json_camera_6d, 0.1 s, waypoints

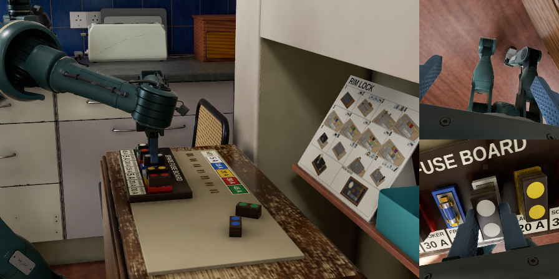R -154 48 1516, -1 96 28, 21 27 -94, 26. L -565 -254 1675, -1 96 27, 80 17 -57, 110. Base. Camera 1294, 1 -96 -27
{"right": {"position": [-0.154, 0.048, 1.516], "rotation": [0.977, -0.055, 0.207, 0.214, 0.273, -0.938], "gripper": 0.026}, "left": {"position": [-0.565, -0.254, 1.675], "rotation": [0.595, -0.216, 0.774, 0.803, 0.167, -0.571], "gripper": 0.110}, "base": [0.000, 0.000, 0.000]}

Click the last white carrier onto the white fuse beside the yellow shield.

{"right": {"position": [-0.154, 0.052, 1.517], "rotation": [0.977, -0.055, 0.207, 0.214, 0.273, -0.938], "gripper": 0.000}, "left": {"position": [-0.565, -0.254, 1.675], "rotation": [0.595, -0.216, 0.774, 0.803, 0.167, -0.571], "gripper": 0.110}, "base": [0.000, 0.000, 0.000]}
